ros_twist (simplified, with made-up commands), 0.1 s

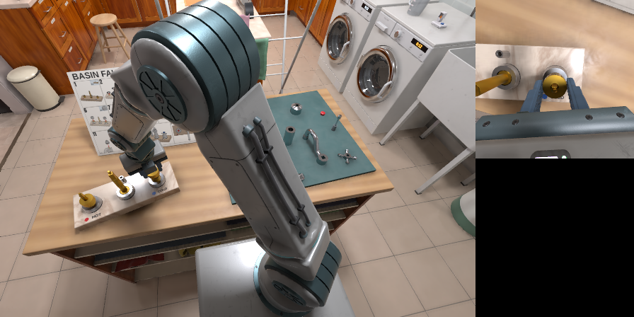R 424 330 95, 20 9 -98, 38 -93 -1, 38. Base. Camera -4 137 682, 58 -11 -80, -19 -98 0

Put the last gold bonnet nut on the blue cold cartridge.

twist: {linear: {x: 0.002, y: 0.005, z: -0.023}, angular: {x: 0.00, y: 0.00, z: 0.00}}
gripper: {position: 0.028}
cmd_vel: {linear: {x: 0.000, y: 0.000}, angular: {z: 0.00}}
